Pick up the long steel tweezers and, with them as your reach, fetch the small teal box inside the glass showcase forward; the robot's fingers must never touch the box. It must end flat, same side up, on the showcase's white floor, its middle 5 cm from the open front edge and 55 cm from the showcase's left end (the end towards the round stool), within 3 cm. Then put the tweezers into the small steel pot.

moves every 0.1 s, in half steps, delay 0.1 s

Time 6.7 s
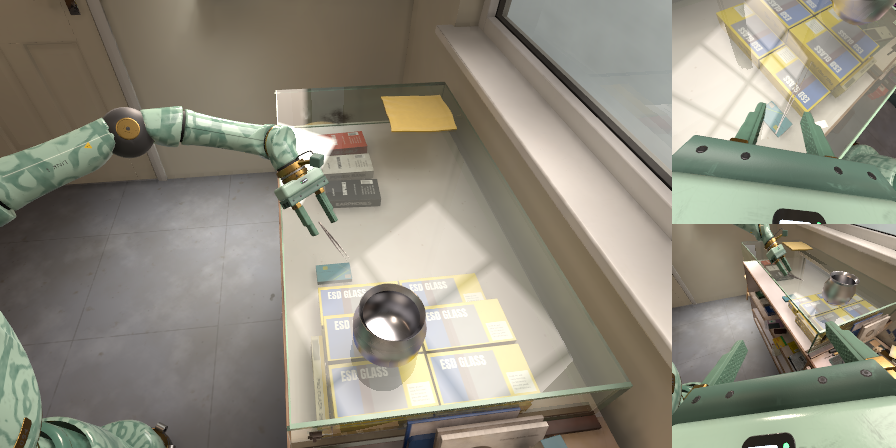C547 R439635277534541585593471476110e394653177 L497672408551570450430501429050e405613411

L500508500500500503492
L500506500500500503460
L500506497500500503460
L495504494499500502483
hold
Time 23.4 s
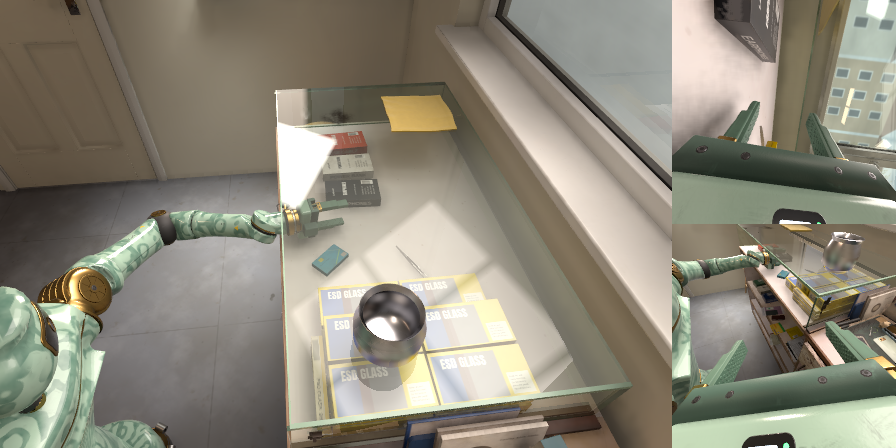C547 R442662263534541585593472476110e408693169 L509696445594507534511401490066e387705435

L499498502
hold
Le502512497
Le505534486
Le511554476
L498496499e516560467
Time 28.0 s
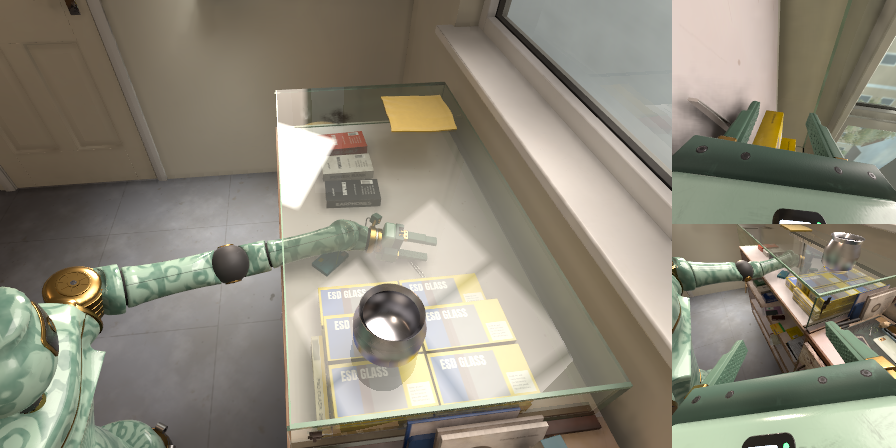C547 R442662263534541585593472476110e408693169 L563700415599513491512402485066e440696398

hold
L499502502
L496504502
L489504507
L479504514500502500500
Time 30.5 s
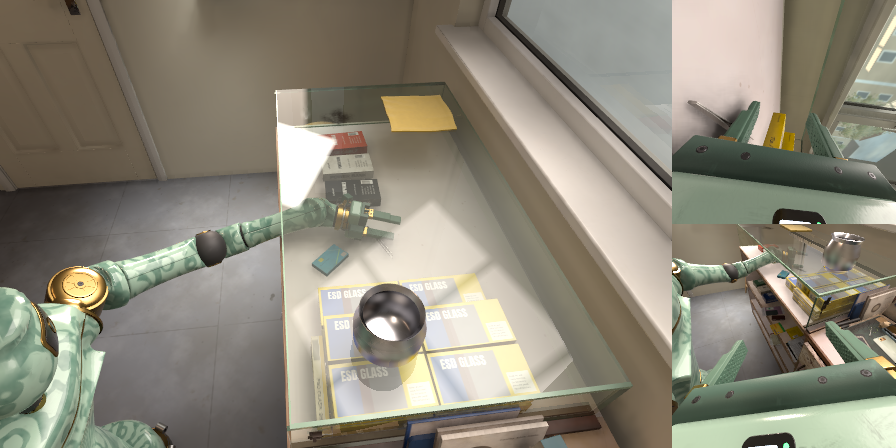C547 R442662262534541585593472476110e408693169 L542700434598513487511402484065e420706419

L459506534502494501500
L457506532503492502500
L454506530502492501500
L454506527500490503500
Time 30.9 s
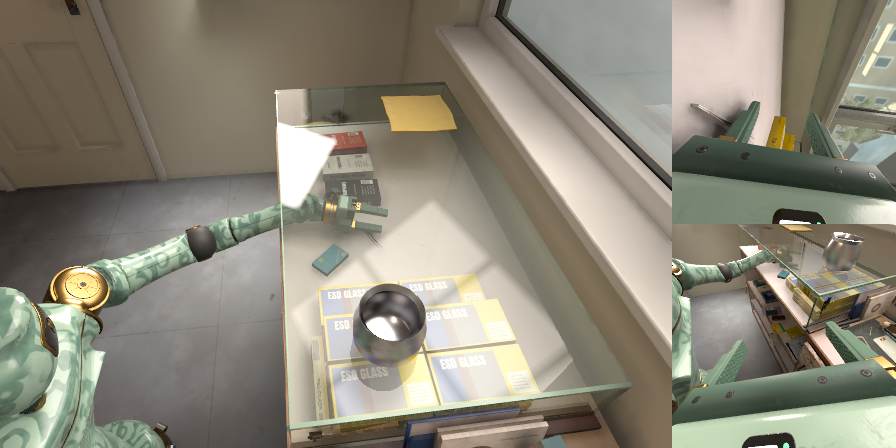C547 R442662262534541585593472476110e408693169 L534700440599513492511402484065e412707424

L450506525500486503500
L450506522502484501500
L451506518502484501500
L453508514499484502500
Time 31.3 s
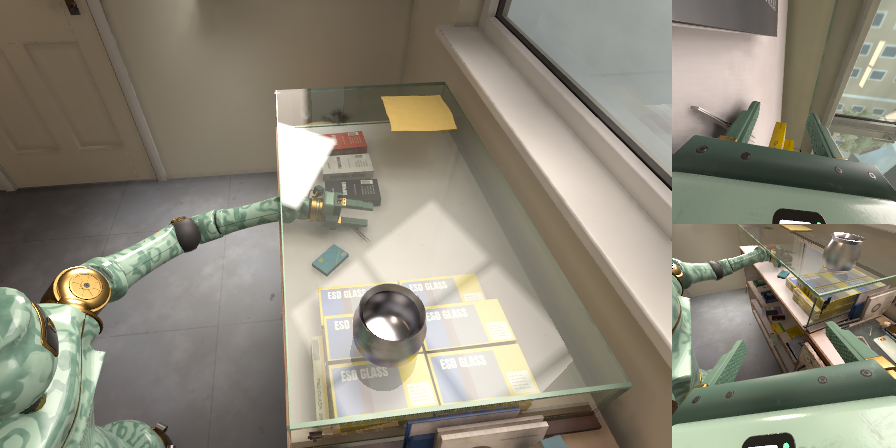C547 R442662262534541585593472476110e408693169 L525699446599513501513402485065e400706431

L455506513499484502500
L459506511500482500500
L460506509502480501500
L464506507499480502500
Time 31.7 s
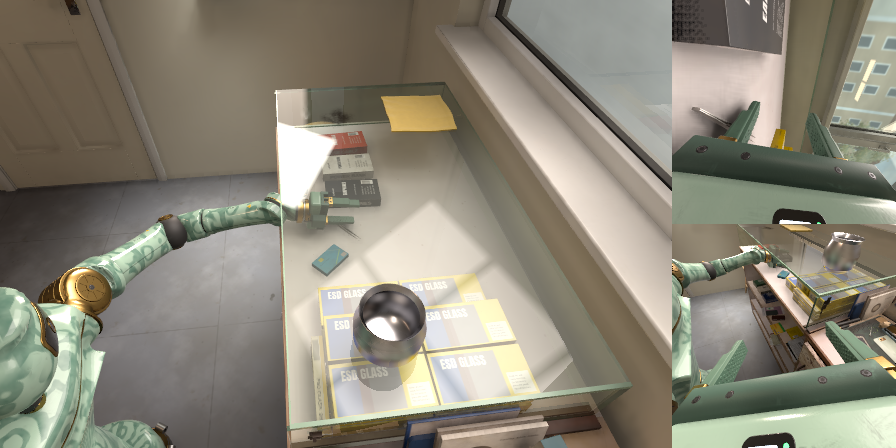C547 R442662262534541585593472476110e408693169 L516699449598513513514402487065e391708433

L464504507499480502500
L467504507500480500500
L468504505500480500500
L471504505500478500500
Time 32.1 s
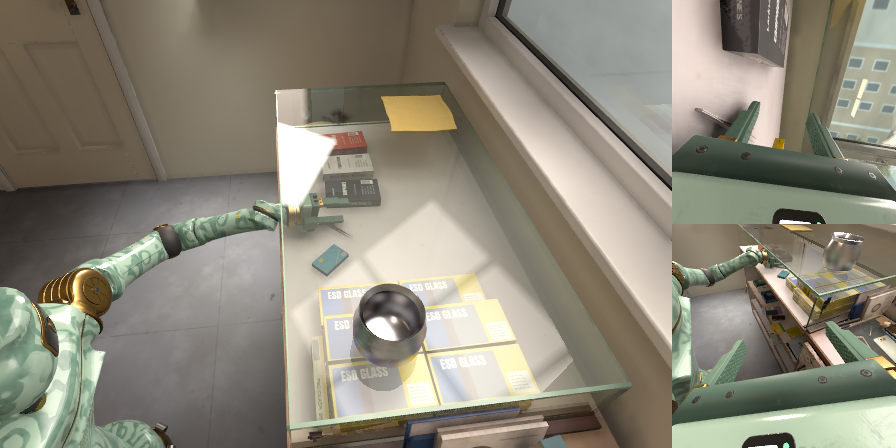C547 R442662263534541585593472476110e408693169 L509700450595513527517402489065e387715431

L471504505500478500500
L469504504500478500500
L468502505500476500500
L471502505500476500500
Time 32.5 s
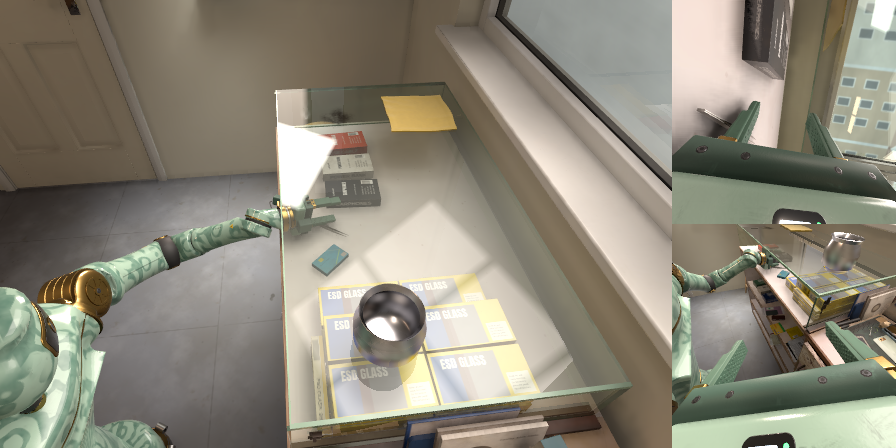C547 R442662262534541585593472476110e408693169 L503700451591513540518402492065e387722427

L472502506500476500500
L471502505500474500500
L471502505500472500500
L471502505500474500500
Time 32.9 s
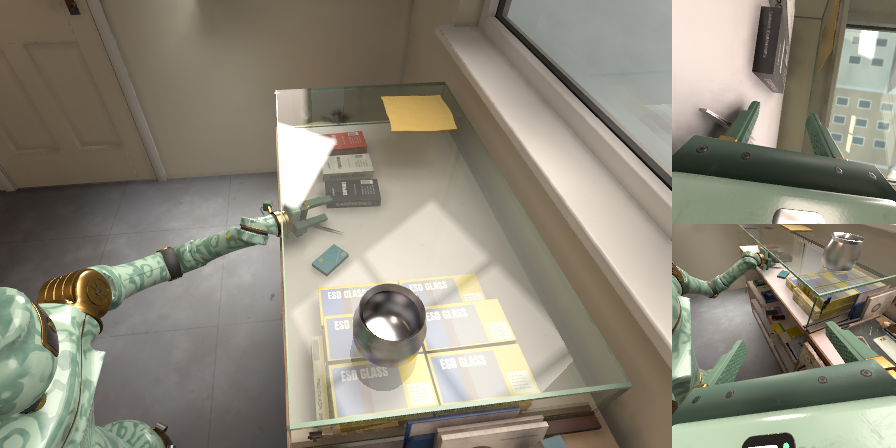C547 R442662263534541585593472476110e408693169 L497700452582513555519402496065e388729422

L471502505500474500500
L471502505500474500500
L474502505500474500500
L476502502500478500500
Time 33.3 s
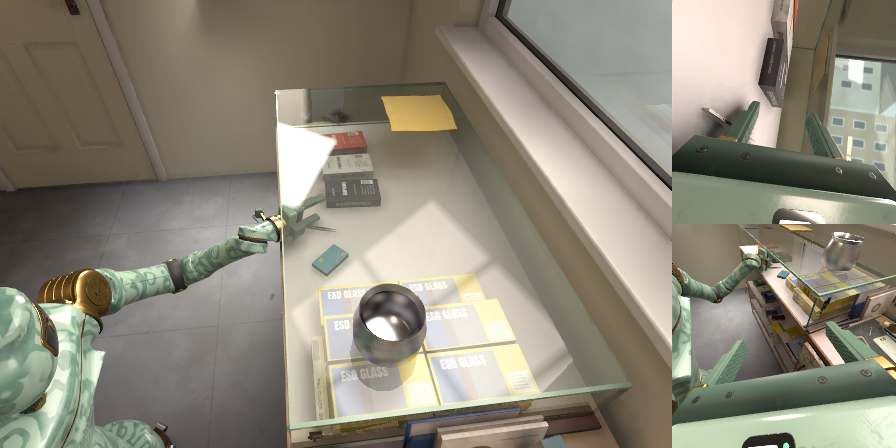C547 R442662262534541585593472476110e408693169 L491700453571513569519402499065e392734415

L482502501499482502500
L489502501
L493500502502494501500
hold
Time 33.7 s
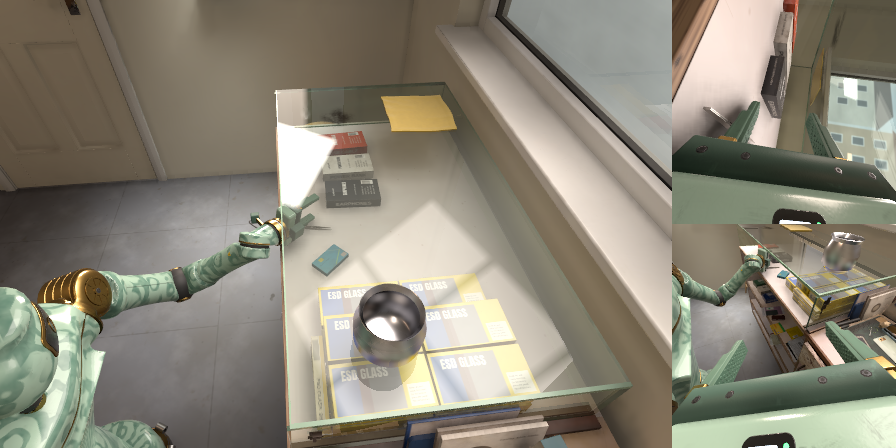C547 R442662262534541585593472476110e408693169 L488700454562514577519402502065e396737411

hold
L498502499
hold
hold
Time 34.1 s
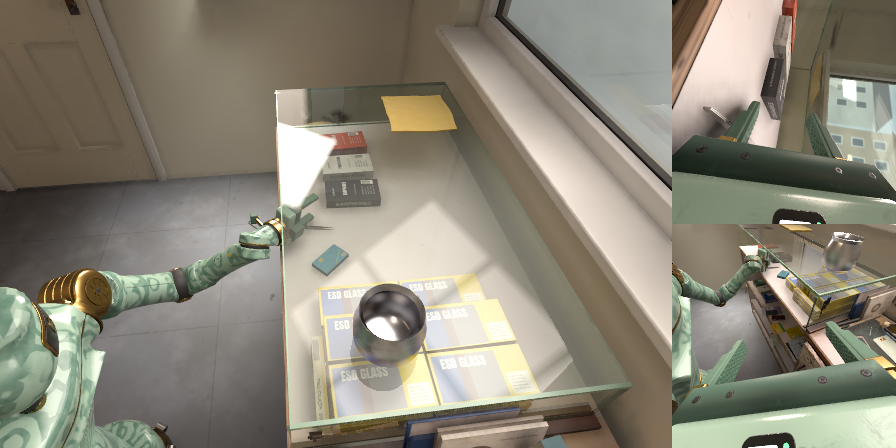C547 R442662263534541585593472476110e408693169 L487700454561513578519402501065e396737411

L486486492503504500500
L471474482507510501489e467496520
L451472472507516508500
L443484466505518516487
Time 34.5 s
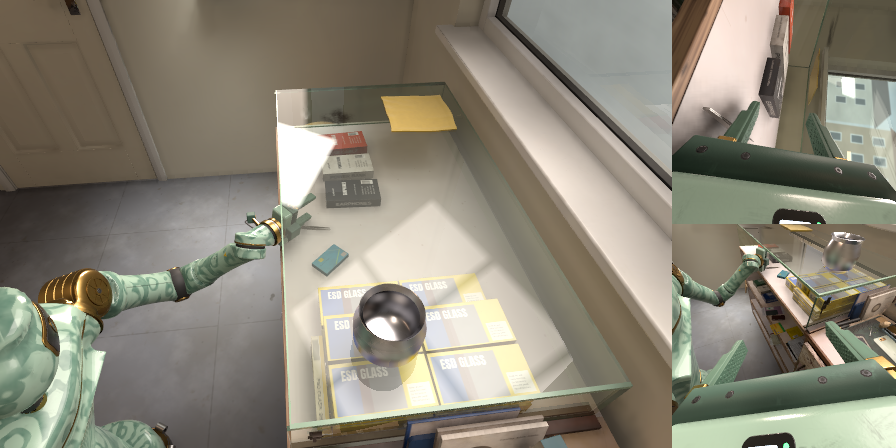C547 R442662263534541585593472476110e408693169 L485698452563511576519402499063e393737412

L449492468502516517500
L463496476502512514500
L478496486
L488498493500504503500
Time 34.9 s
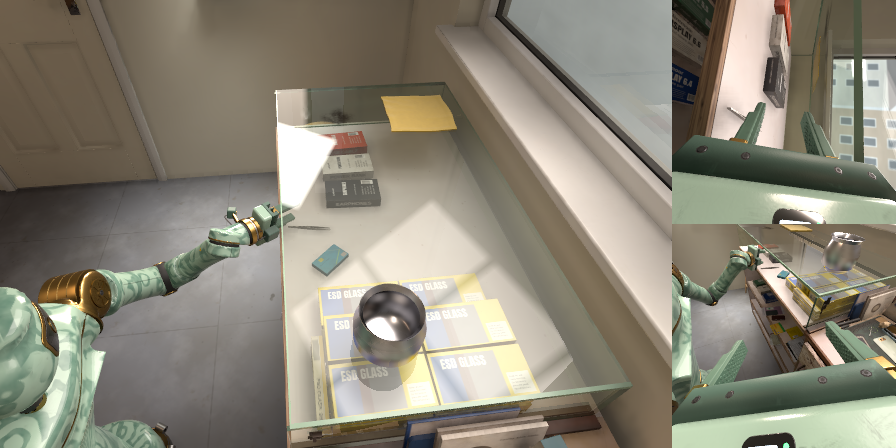C547 R442662262534541585593472476110e408693169 L475696446570516569529404494050e383736416

L494500498499502502500
hold
hold
hold
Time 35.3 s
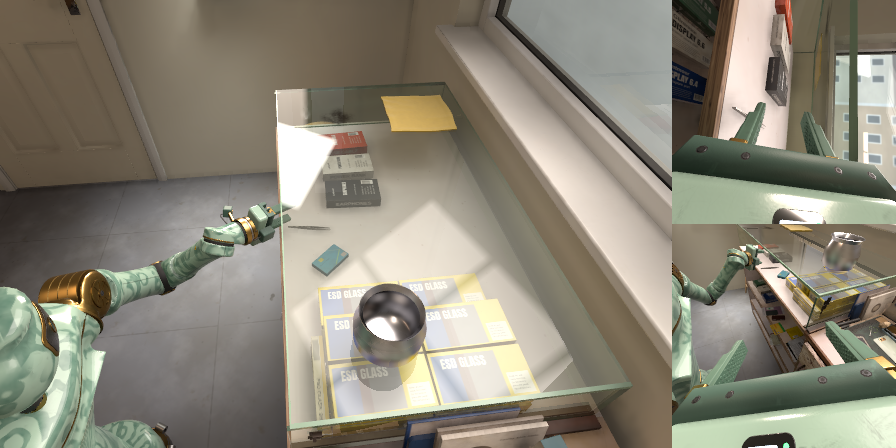C547 R442662263534541585593472476110e408693169 L473695445571518568530405493050e382736416

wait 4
L500500497
R497496500
R497490500e496490499 L500500500e494494498
R497486500e493486499 Le488488496
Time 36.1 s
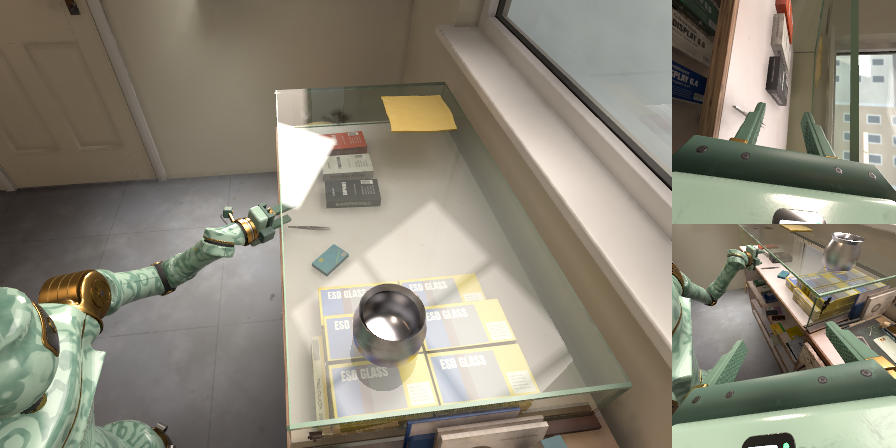C547 R442662263534541585593472476110e408692169 L473696445571518568530405493050e382736416

R498484499e491482498 Le486486495
R498482499e490478497 L498502499e485486493
R498478499498500499500e488472499 Le482484494
R497472500500500497500e487468497 Le481480492
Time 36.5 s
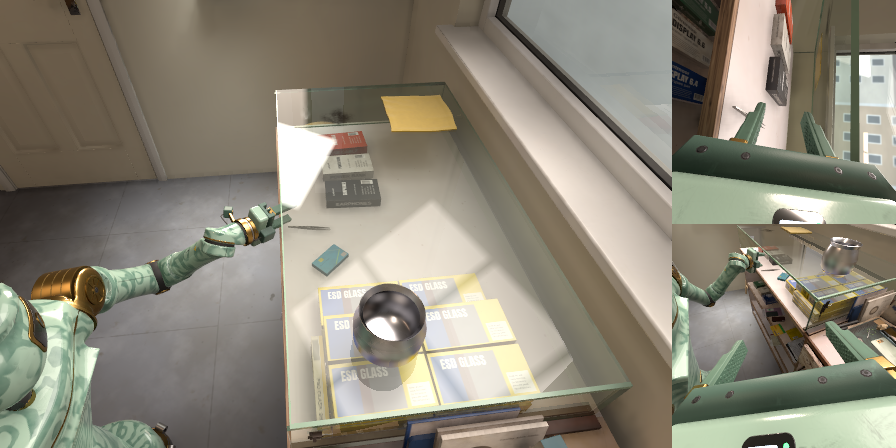C547 R442658263534541585593472477110e406688169 L473696445571518568530405493050e380734415

R497468500e485464496 Le479476491
R498466499e482460496 Le479474491
R498464499e482456496 L498502499e477470490
R498462499e481450495 Le476468489
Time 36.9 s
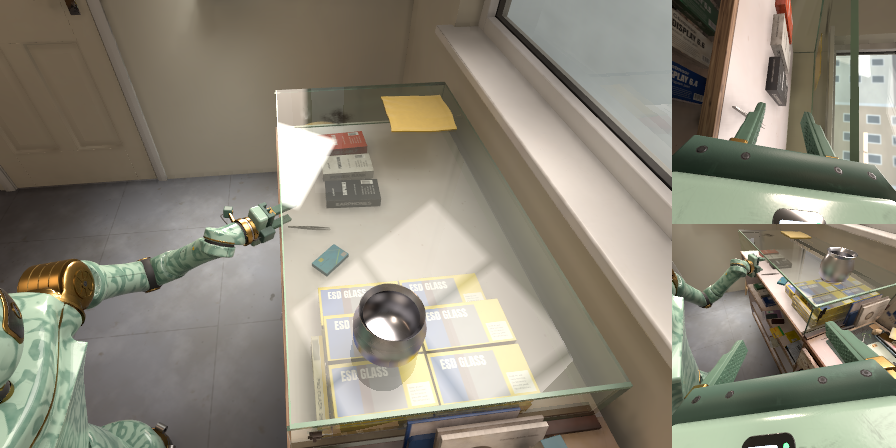C547 R441652262534541585593471477110e403681168 L473696445571518568530405493050e376729414

R497458500e478446496 Le477466487
R497456500e478442496 Le477464487
R500456500e476440494 Le479464488
R500454500e475436493 Le481464488
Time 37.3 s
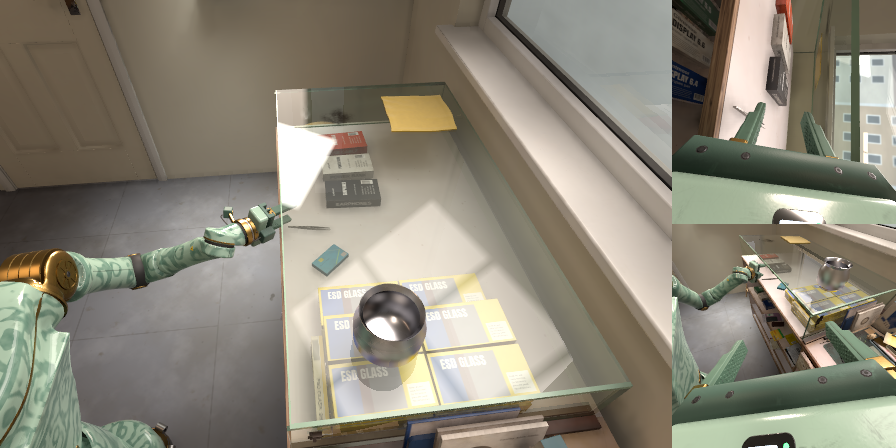C547 R441643263534541585593471477110e399669167 L473696445571518568530405493050e371722411

R500452500e472430494 Le481464488
R498452499e468426493 Le484464488
R498452499e461416492 Le484464488
R500452500e445394490 Le487464487
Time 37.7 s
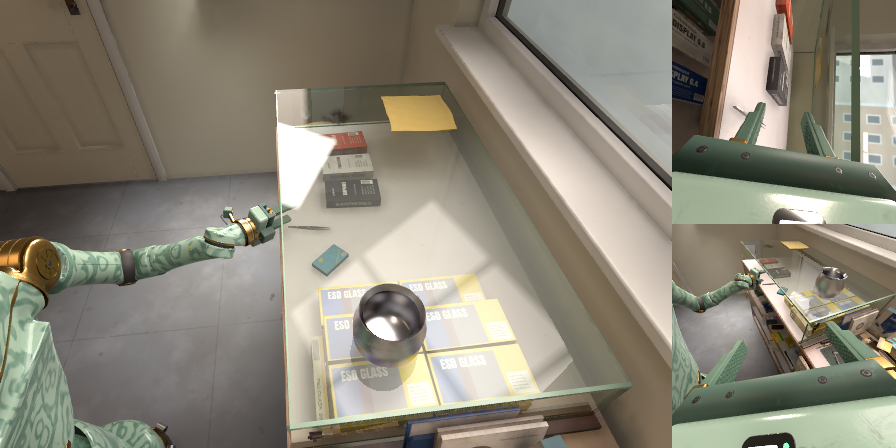C547 R441633263533541585593471477110e393655166 L473696445571518568530405493050e367714409

R500454500e443392491 Le487462487
R500456500500502500500e450398496 Le488462486
R501454498e457404500 Le490462487
R501454498e466412501 Le490462487
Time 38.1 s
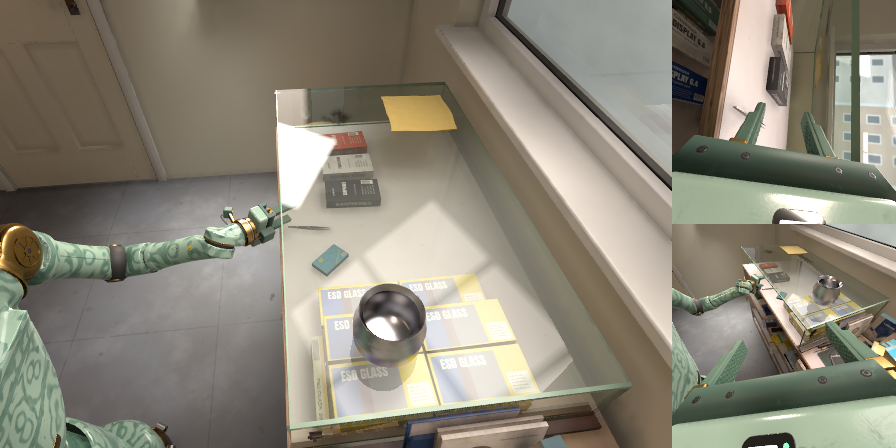C547 R441624263534541585593472477110e382633164 L473696445571518568530405493050e364707406

R501456498e478424503 L497498500e493462487
R501458498e483434502 Le493462487
R500460500e486438502 Le495462486
R500462500e488440503 Le495462486
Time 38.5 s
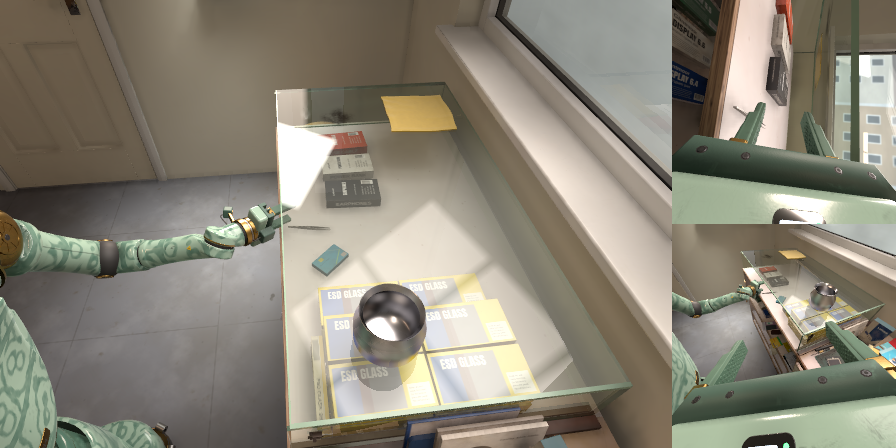C547 R441615262533541585593472477110e376616165 L473696445571518568530405493050e362699403

R500464500e489444501 Le498462486
R502466501e492448501 Le498460486
R500470500e493454502 L498498499e499466489
R500474500e493462502 Le502474491
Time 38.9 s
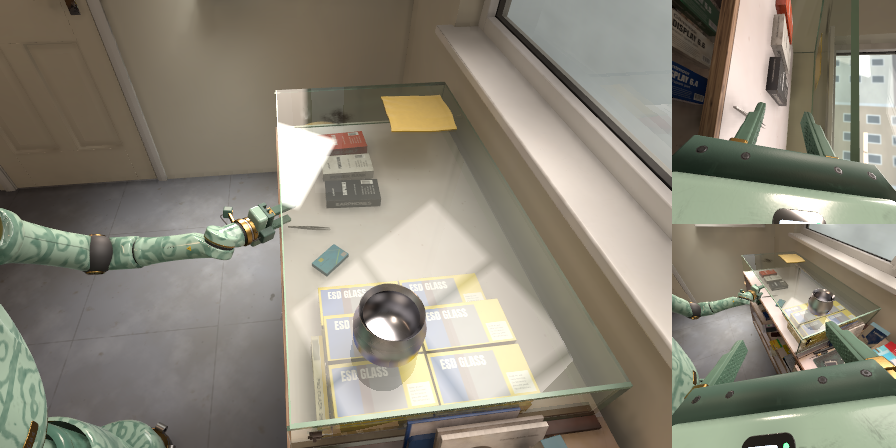C547 R442608263533541585593472477110e374604166 L473696445571518568530405493050e362691400

R500478500e494470501 L500498500e501480493
R500480500e496474502 Le502482494
R500484500e497480500
R500488500e499484502
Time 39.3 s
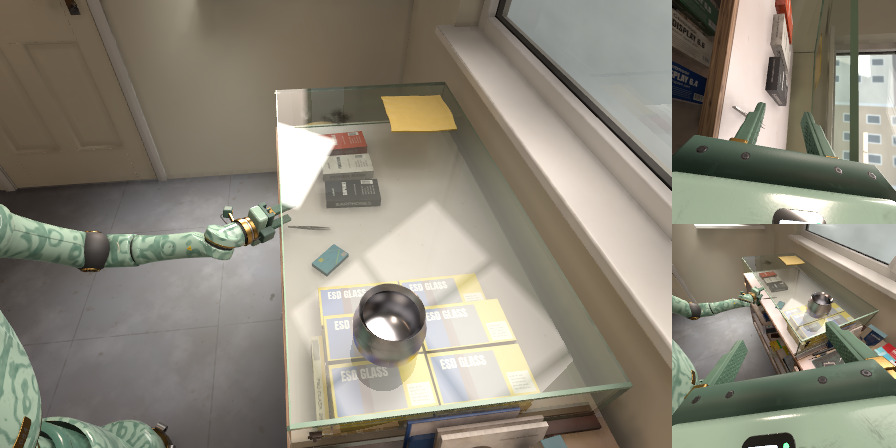C547 R442604263533541585593472477110e373597166 L473696445571518568530405493050e362686399

R500492500e499490502
R500496500e500496500
hold
hold
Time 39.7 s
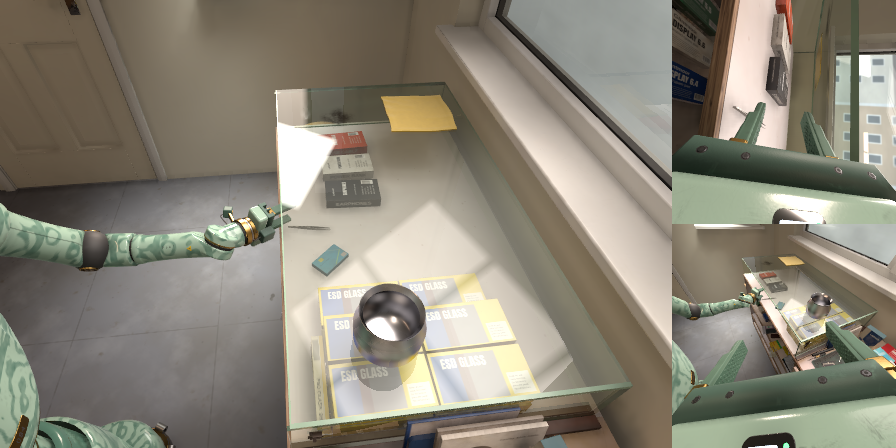C547 R442603263533541585593472477110e373595166 L473696445571518568531405493050e362684398

hold
E500507
E499530
E498562
E497594
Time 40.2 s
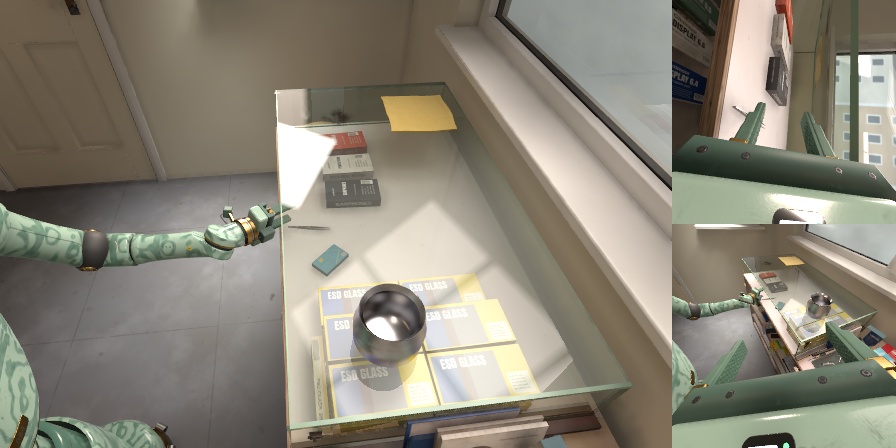C547 R442602263533541585593472477110e373595166 L473696445571518568531405493050e362684398

E497613
E497612
E498591
E499557
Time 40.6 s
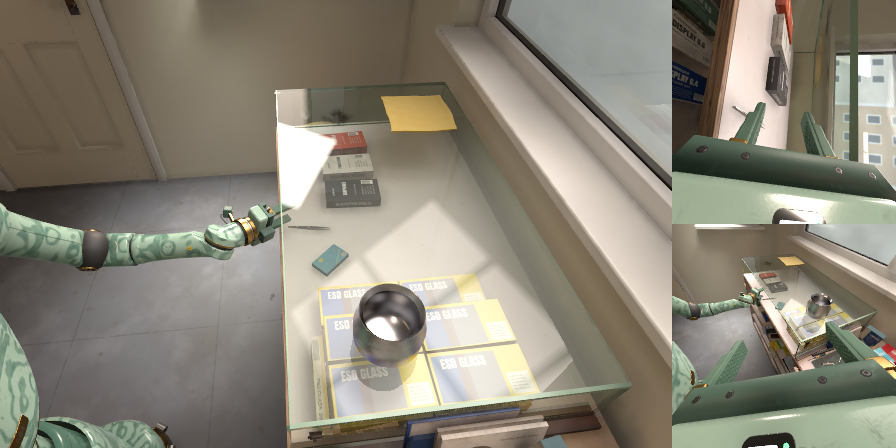C547 R442602263533541585593472477110e373595166 L473696445571518568531405493050e362684398

hold
hold
hold
hold
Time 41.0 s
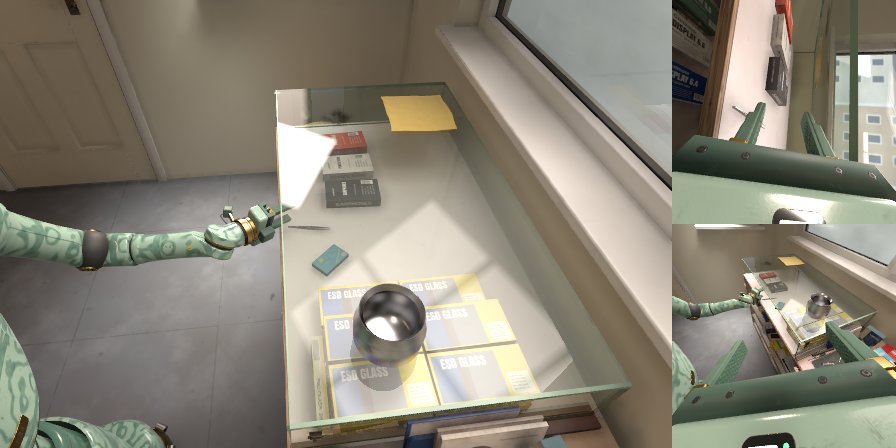C547 R442602263533541585593472477110e373595166 L473696445571518568531405493050e362684398

hold
hold
L498498499505506504500
L500498500511512508500
L500500500519518512500
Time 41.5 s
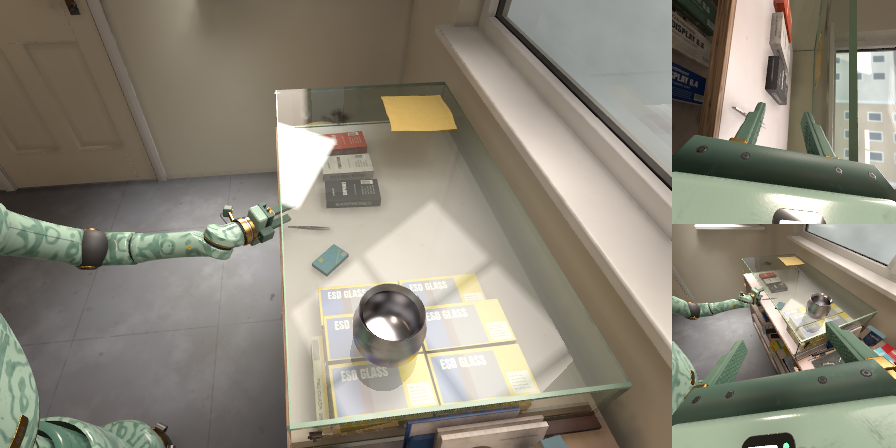C547 R442602263533541585593472477110e373595166 L473695445573517567532406490050e361684399

L500502500522522514497
L500500500524526515500
L500498500522526517500
L498500499522526517500
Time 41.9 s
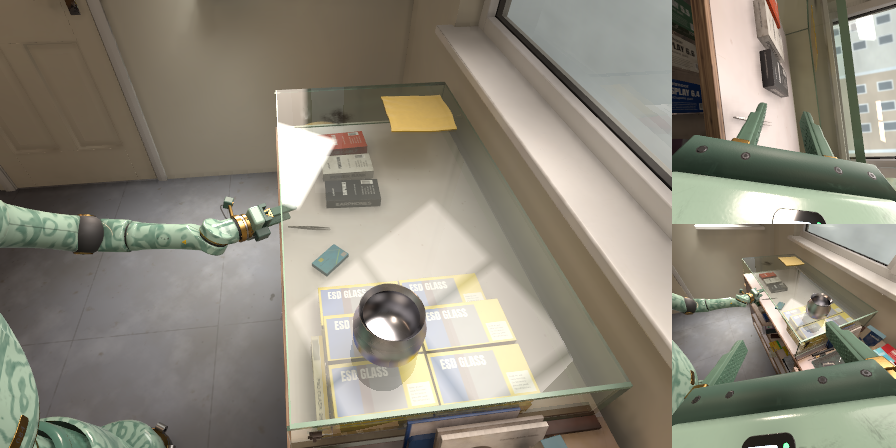C547 R442602263533541585593472477110e373595166 L474695445581515557538413469047e358680406

L498500499524526515500
L500500500524526515500
L500500500524526515497
L500502500522526517500
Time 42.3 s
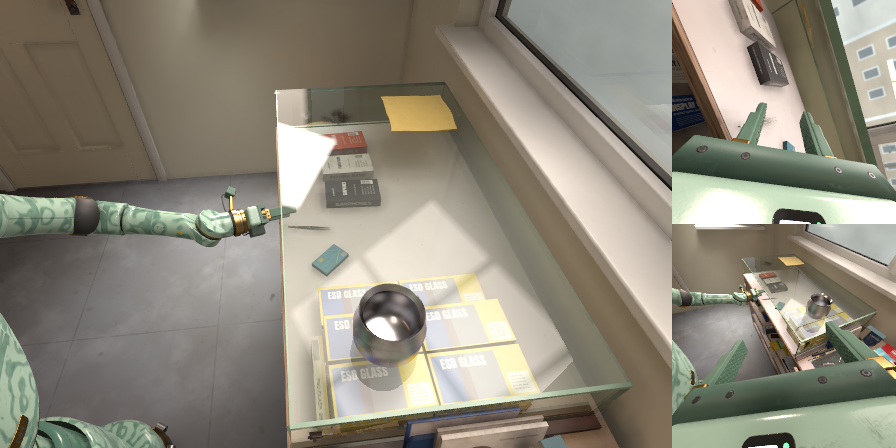C547 R442602263533541585593472477110e373595166 L474695445588516544540424448047e354673415

L498502499522524517500
L498500499524524515500
L498500499524526515500
L498502499522526517500
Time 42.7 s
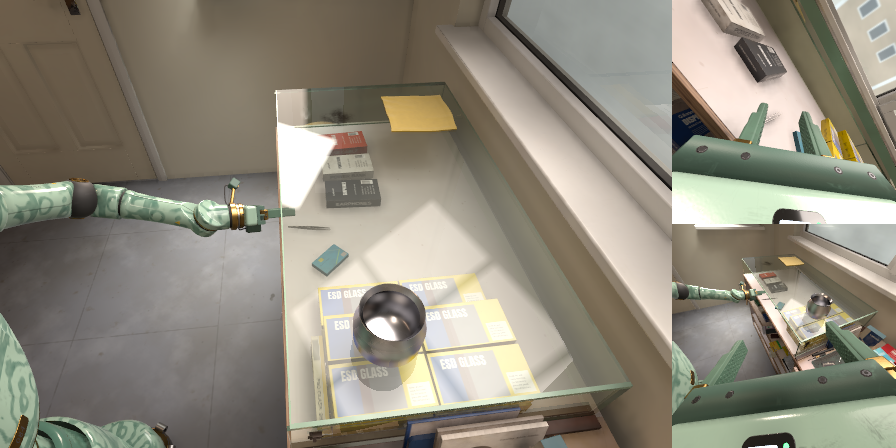C547 R442602263533541585593472477110e373595166 L474696445593520531537439430044e353665421

L497502500522526517500
L497502500524526515500
L497502500524526515497
L497502500524524515500
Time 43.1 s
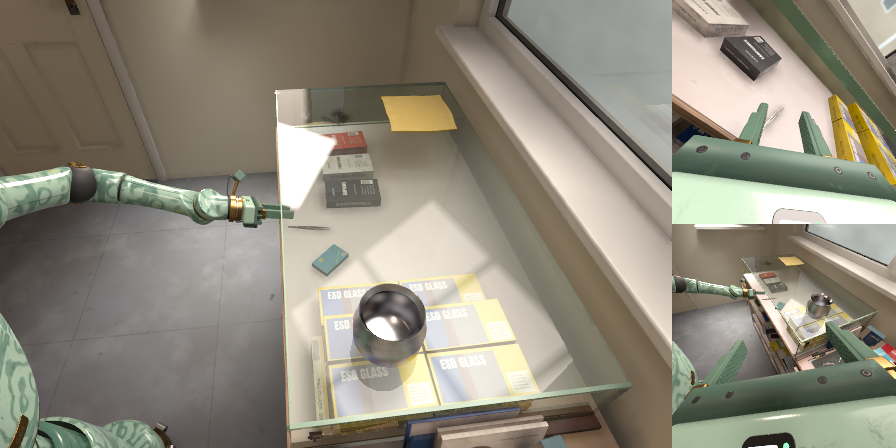C547 R442602263533541585593472477110e373595166 L473697445595526518528457414044e353658427

L496502499522524517500
L496504499522526517500
L496502502522526517500
L497504500525526516500
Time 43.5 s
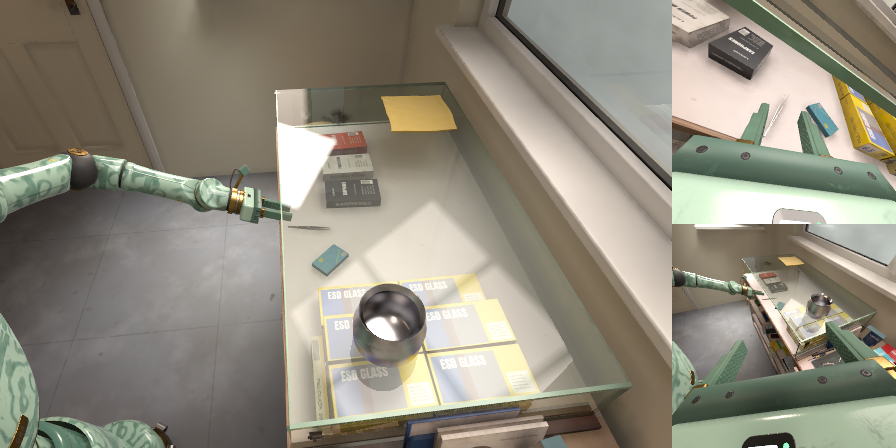C547 R442602263533541585593472477110e373595166 L473697445593535506516475405041e355651430

L496502502524524515500
L494504501521524516500
L494502501519522514500
L496502502514516511500
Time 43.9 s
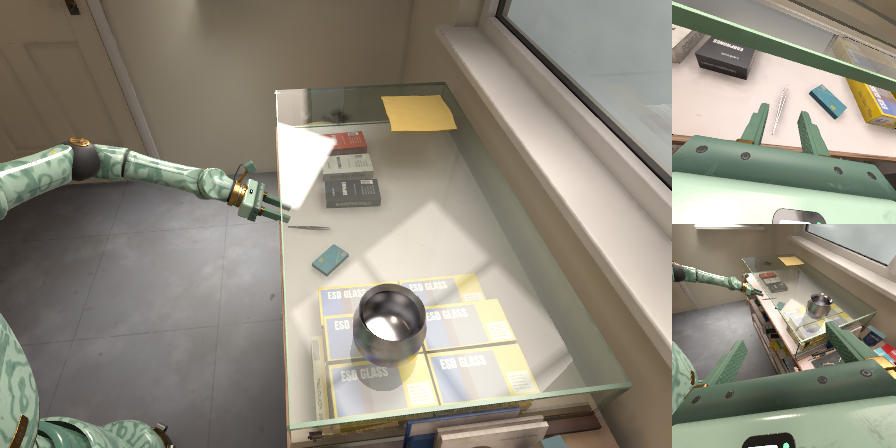C547 R442602263533541585593472477110e373595166 L472698445589545497501492400041e358645432

L496500502510510507500
L498500499506506505500
L498500499503504502500
L498500499502502501500
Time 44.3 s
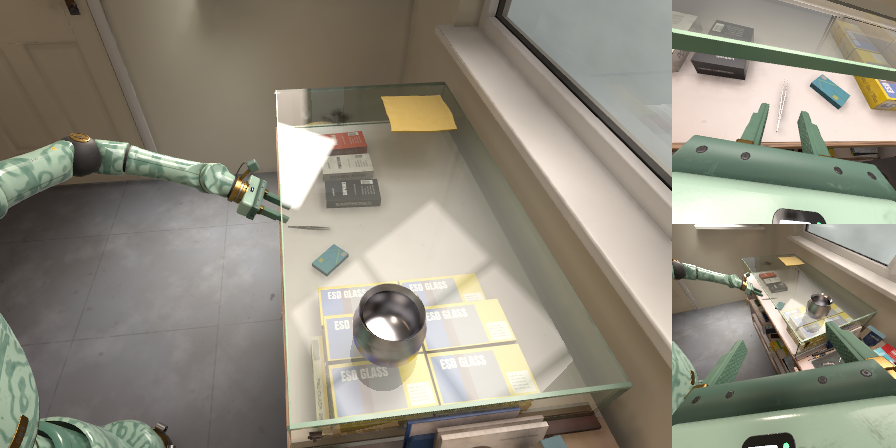C547 R442602263533541585593472477110e373595166 L472698445587550494494499400041e359643433

hold
hold
L500498500
L503502500
L514520501
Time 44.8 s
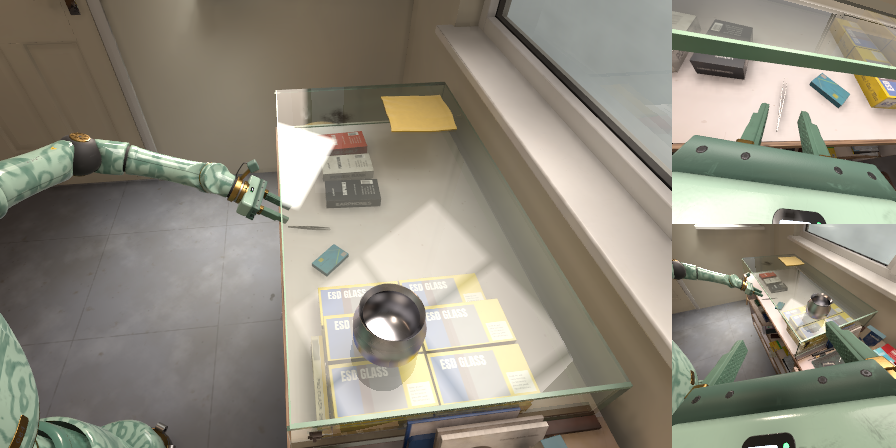C547 R442602263533541585593472477110e373595166 L471698445586550494493500400041e359643433

L526536499
L526544499
L519536502
R498498499 L510528500
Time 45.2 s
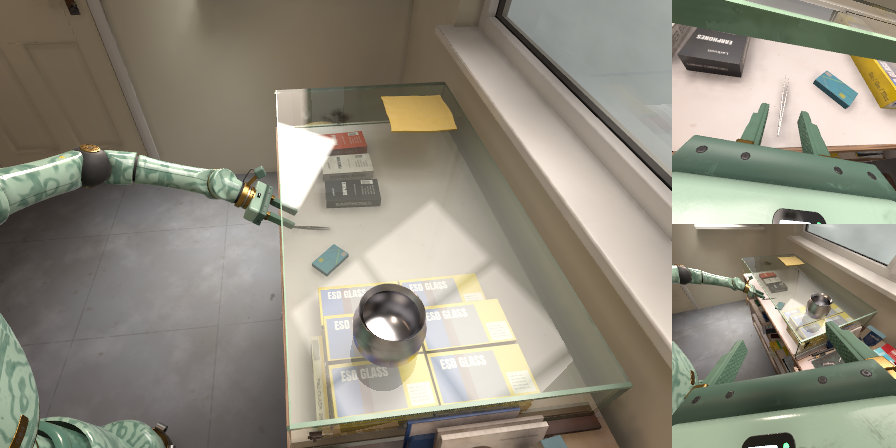C547 R442602263533541585593472477110e373595166 L476705445586550494493499400041e364649429

L506520499
L503512500
L500508500
hold
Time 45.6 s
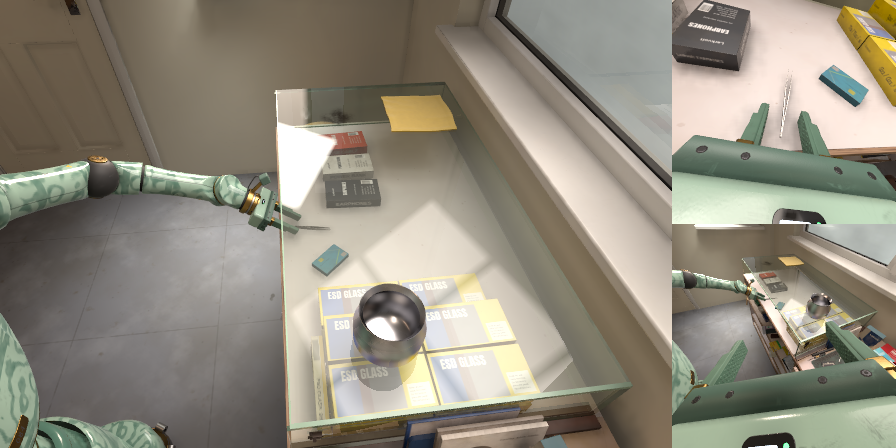C547 R442602263533541585593472477110e373595166 L477710445586550494493499400041e367653426

hold
hold
L499500502500500500493
hold
hold
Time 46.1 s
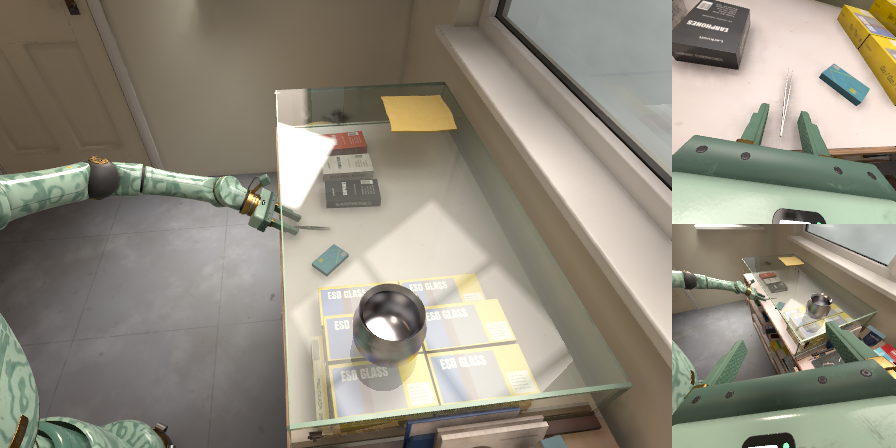C547 R442602263533541585593472477110e373595166 L477710445586550494493500400041e367654426

hold
L500500500
L500500500500500500493
hold
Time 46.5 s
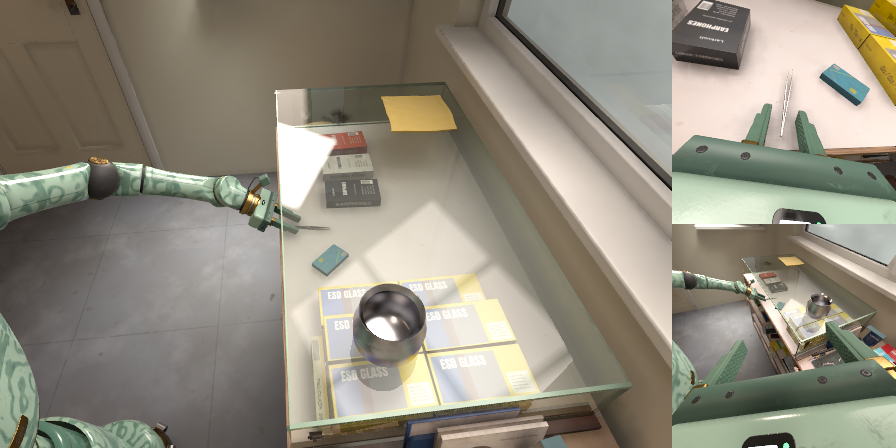C547 R442602263533541585593472477110e373595166 L477710445586550494493500400027e367654426

L500498500500500500493
hold
L500498500500500500493
hold
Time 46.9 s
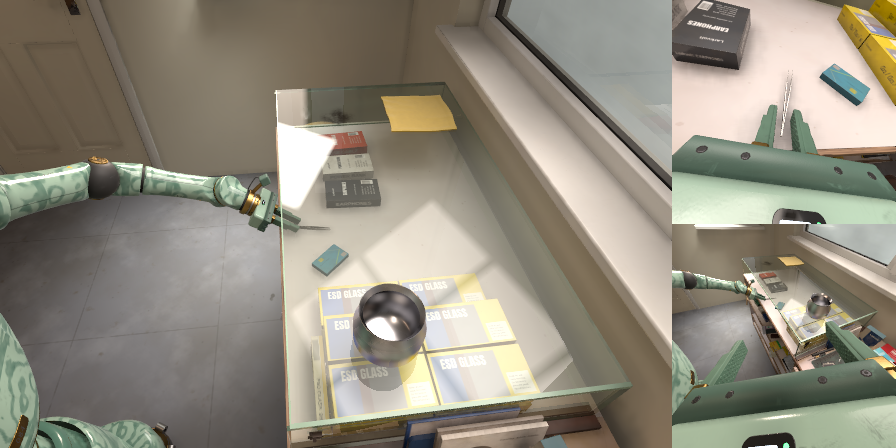C547 R442602263533541585593472477110e373595166 L477710445586550494493500400013e367654426

L500500500500500500495
hold
L500498500500500500497
hold
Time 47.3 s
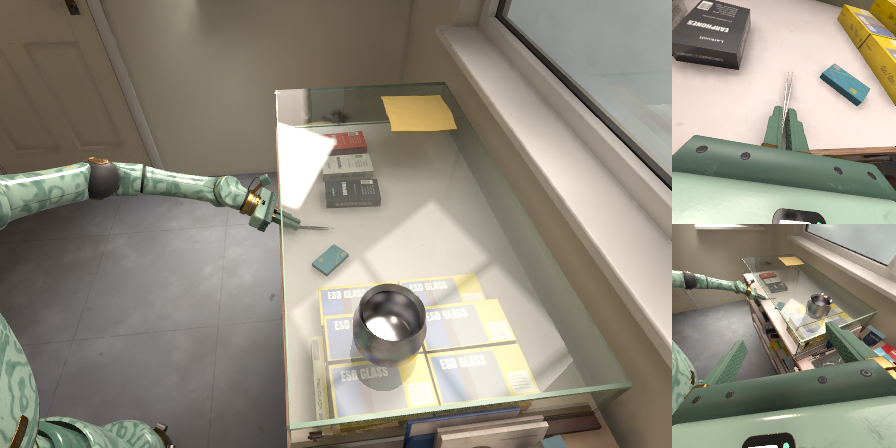C547 R442602263533541585593472477110e373595166 L477710445586550494493500400003e367654426

hold
hold
L498500499500500500497
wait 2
L500476497497498498504
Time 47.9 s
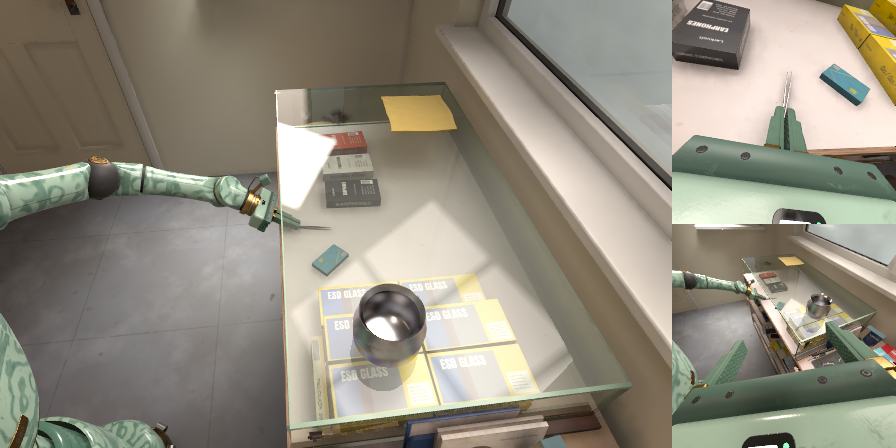C547 R442602263533541585593472477110e373595166 L477710445586550494493500400003e367654426

L500458490492496497500
L500460480482490497500
L498476469474486495500
L499486464469482492500
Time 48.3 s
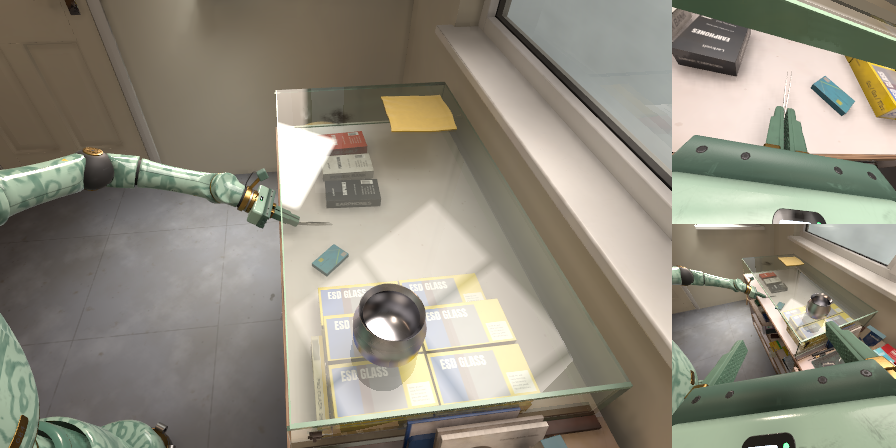C547 R442602263533541585593472477110e373595166 L477704442588548494499491400003e365650429

L500492463469482492500
L500490463469482492500
L500490463469482492500
L500492463469482492500
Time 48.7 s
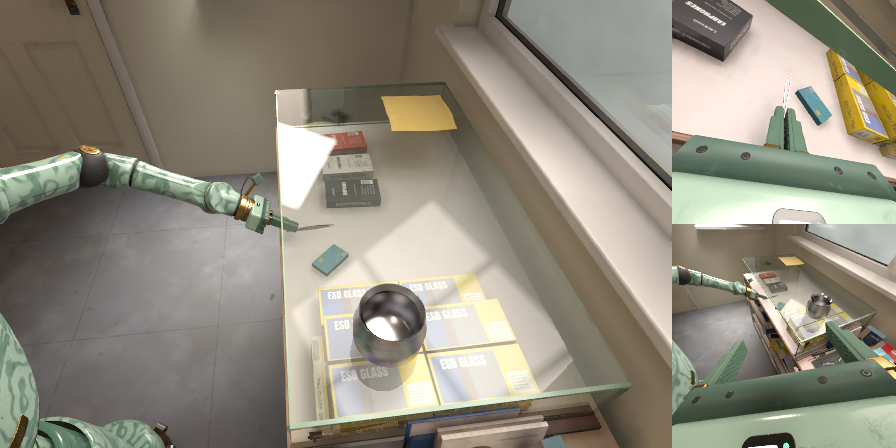C547 R442602263533541585593472477110e373595166 L477702435591542496510469406003e362649430

L502492464469480492500
L502492464469480492500
L504492465469482492500
L504494465470482493500
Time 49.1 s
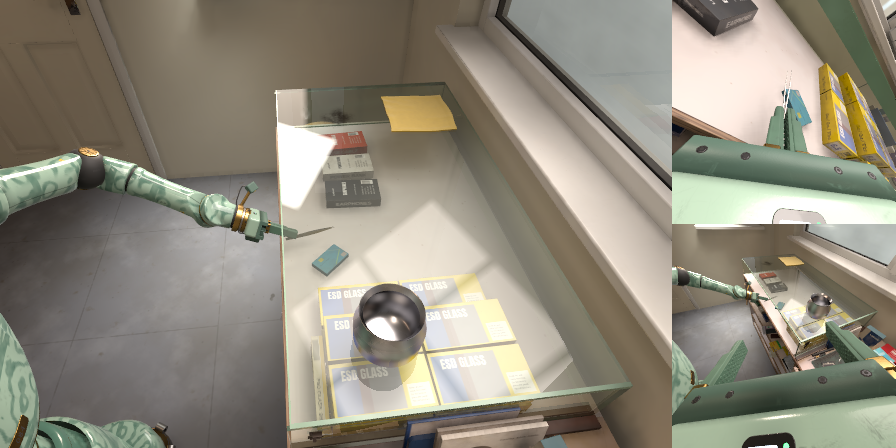C547 R442602263533541585593472477110e373595166 L478700427593536500520447418003e361650429

L506494465470482493500
L506494465470482493500
L509496464470484493500
L511496466472484491500
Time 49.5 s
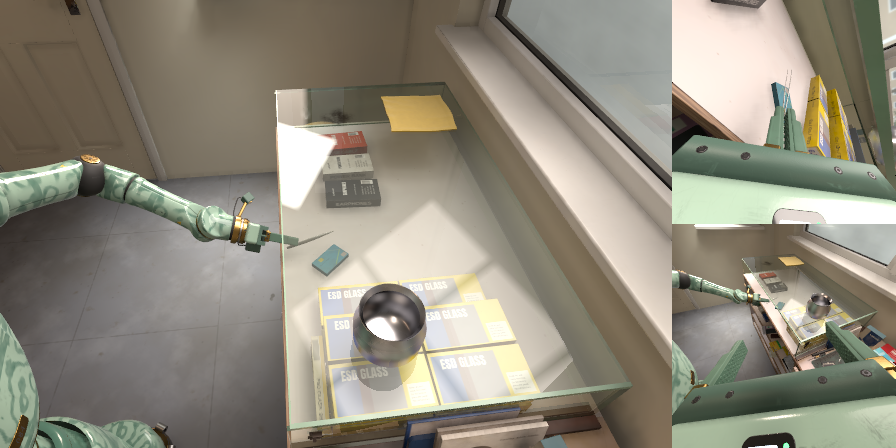C547 R442602263533541585593472477110e373595166 L479699420595531505526429434003e361654428

L512498467473482492500
L515498466473482492500
L516498465473484492500
L515500466473484492500
